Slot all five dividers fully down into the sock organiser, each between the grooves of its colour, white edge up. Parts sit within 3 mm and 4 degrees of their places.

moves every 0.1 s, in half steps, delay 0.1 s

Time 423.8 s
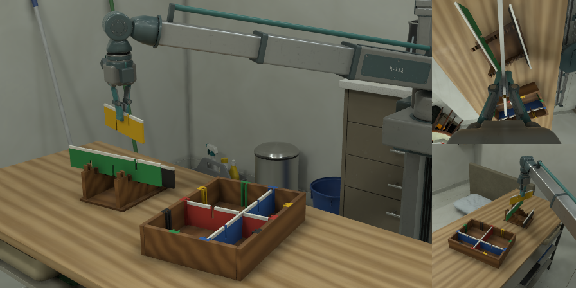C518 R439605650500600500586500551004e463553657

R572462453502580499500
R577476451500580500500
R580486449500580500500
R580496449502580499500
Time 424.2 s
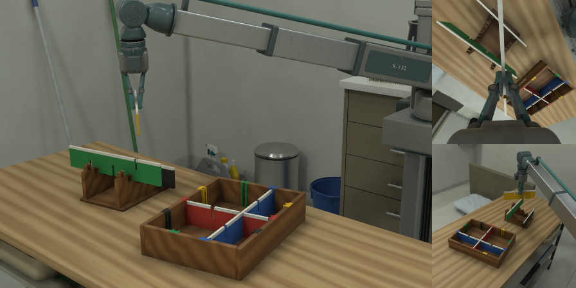C518 R450597643500600502600500508004e473546650

R579502447502580499500
R580506446502580499500
R581508448502578499500
R581510448502578499500
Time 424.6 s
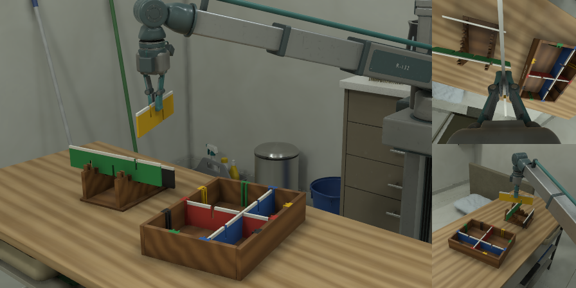C518 R463597634501600502593500463004e485546642

R580510449502580499500
R579512447500580500500
R580510449500580500500
R581512448499580498500
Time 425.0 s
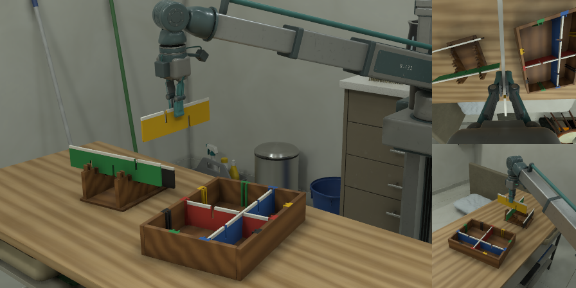C518 R476599626502600503568500426004e497548634

R581512448500580497500
R580514446500580497500
R579518447500580497500
R577524449499580498500
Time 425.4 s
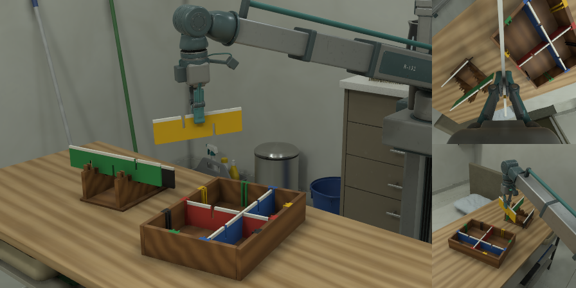C518 R490601617504600501528500404004e509550628

R577532451499580498500
R578544450499578498500
R578560450499576498500
R571582454499564498500
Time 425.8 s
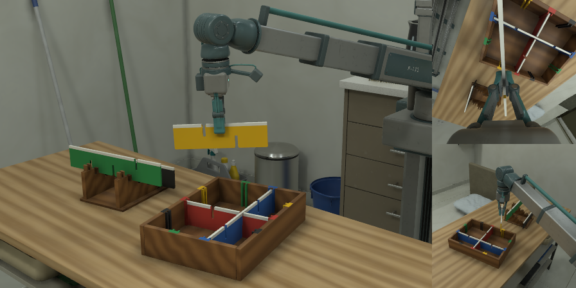C518 R502605608504600499483500401004e520555622

R557596463500552500500
R538594474500534500500
R520582486500520500500
R509558495
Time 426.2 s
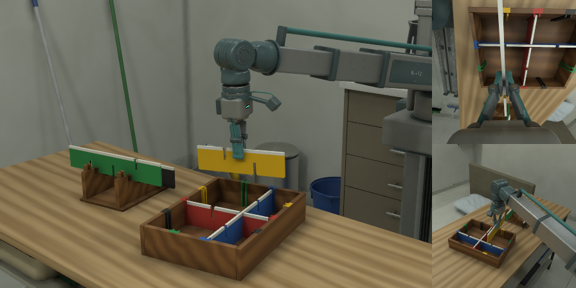C518 R513620602504600498453500412004e530568617

R503538497
R502520499
hold
hold
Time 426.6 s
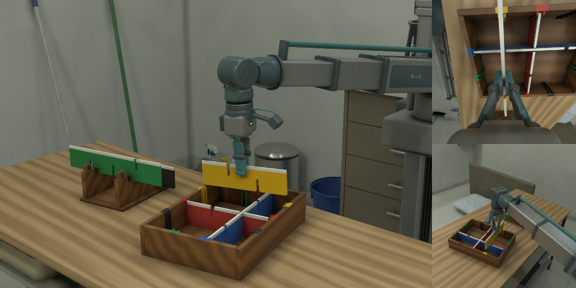C518 R514628601504600497449500414004e532575617

hold
R500510500
R500518500
R498522501
R497518503
